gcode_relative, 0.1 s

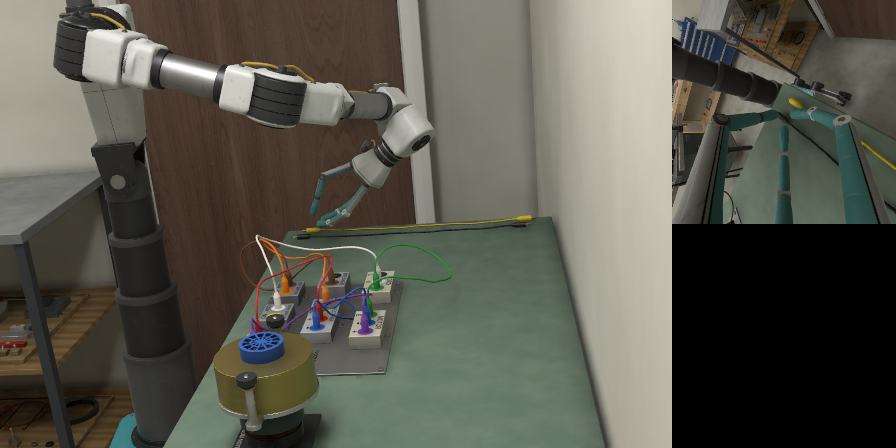R 421 -17 45, -74 19 -64, 62 -16 -77, 22, tips 0 -17 199, 15 9 200, -15 9 200. Base. Camera 516 -1955 664, -3 95 -31, 99 0 -11

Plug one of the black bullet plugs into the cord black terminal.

G91 G1 X-8.5 Y-1.4 Z-7.6 A0.0 B0.0 C0.0 S22.2
